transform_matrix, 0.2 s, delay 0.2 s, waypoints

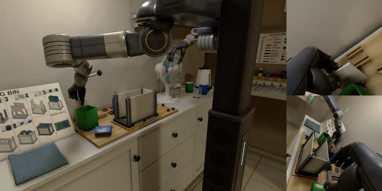R 340 -285 355, 10 29 -95, 30 90 31, 42, tips 15 18 124, 21 75 125, 4 75 125, -12 76 122, -28 78 110. L 602 254 148, 0 0 -100, -100 0 0, 6, tips 15 -35 124, 24 -56 125, 6 -56 125, -10 -41 66, -21 -39 59. Base. Camera -317 658 449, 69 -67 -27, -70 -71 -2
right matrix: -0.949 0.299 0.098 0.340 0.315 0.903 0.293 -0.285 -0.001 0.309 -0.951 0.355; gripper: 0.042; thumb: 0.015 0.018 0.124; index: 0.021 0.075 0.125; middle: 0.004 0.075 0.125; ring: -0.012 0.076 0.122; little: -0.028 0.078 0.110
left matrix: 0.000 -1.000 0.001 0.602 -1.000 0.000 -0.001 0.254 0.001 -0.001 -1.000 0.148; gripper: 0.006; thumb: 0.015 -0.035 0.124; index: 0.024 -0.056 0.125; middle: 0.006 -0.056 0.125; ring: -0.010 -0.041 0.066; little: -0.021 -0.039 0.059
base: 0.000 0.000 0.000

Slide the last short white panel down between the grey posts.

right matrix: -0.949 0.299 0.098 0.341 0.315 0.903 0.294 -0.286 -0.001 0.310 -0.951 0.355; gripper: 0.043; thumb: 0.015 0.018 0.125; middle: 0.004 0.076 0.125; ring: -0.012 0.076 0.121
left matrix: -0.013 -1.000 0.003 0.602 -1.000 0.013 -0.002 0.254 0.002 -0.003 -1.000 0.148; gripper: 0.000; thumb: 0.015 -0.042 0.122; index: 0.023 -0.052 0.124; middle: 0.006 -0.051 0.123; ring: -0.010 -0.040 0.065; little: -0.021 -0.038 0.058
